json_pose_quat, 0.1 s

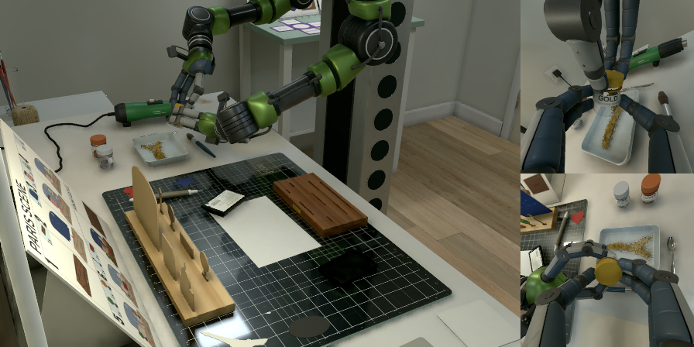R 386 -37 120, 51 32 -80, 16 -95 -28, 28, tips 0 -23 144, 12 22 146, -12 22 146. L 402 -21 91, 47 -88 -9, -70 -31 -64, 29, tips 0 22 144, 12 -23 146, -12 -24 147. Base. Camera 817 1213 634, -40 -78 -47, -89 46 0
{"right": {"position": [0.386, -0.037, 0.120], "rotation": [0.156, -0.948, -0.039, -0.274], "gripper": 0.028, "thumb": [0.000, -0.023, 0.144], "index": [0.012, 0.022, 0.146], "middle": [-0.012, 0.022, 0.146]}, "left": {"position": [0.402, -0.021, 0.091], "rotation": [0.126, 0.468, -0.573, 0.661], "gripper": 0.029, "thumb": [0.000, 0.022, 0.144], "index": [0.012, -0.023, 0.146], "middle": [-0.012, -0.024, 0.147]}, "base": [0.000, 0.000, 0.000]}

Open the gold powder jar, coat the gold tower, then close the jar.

{"right": {"position": [0.385, -0.037, 0.120], "rotation": [0.156, -0.948, -0.037, -0.273], "gripper": 0.013, "thumb": [0.000, 0.004, 0.133], "index": [0.012, 0.000, 0.137], "middle": [-0.012, 0.000, 0.138]}, "left": {"position": [0.402, -0.021, 0.092], "rotation": [0.125, 0.469, -0.571, 0.663], "gripper": 0.013, "thumb": [0.000, -0.005, 0.132], "index": [0.012, 0.000, 0.138], "middle": [-0.012, -0.001, 0.138]}}
